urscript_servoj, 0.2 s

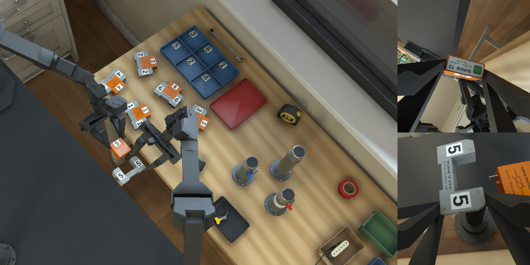R joints 46 43 67 44 109 42, 253 -73 78, -84 7 -53, 0 99 12, 48. L joints 54 12 112 68 40 -76, 242 19 94, -18 -75 -63, 95 3 -31, 45. Camera -3 -383 1352, 33 19 -93, 71 -70 11
servoj([0.8099, 0.7453, 1.1759, 0.7648, 1.8950, 0.7284]) # right
rq_move(71) # right
servoj([0.9363, 0.2117, 1.9569, 1.1866, 0.6949, -1.3246]) # left
rq_move(83) # left

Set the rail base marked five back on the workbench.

servoj([0.8181, 0.7453, 1.1766, 0.7645, 1.8955, 0.7261]) # right
rq_move(112) # right
servoj([0.9357, 0.2115, 1.9583, 1.1866, 0.6946, -1.3246]) # left
rq_move(122) # left
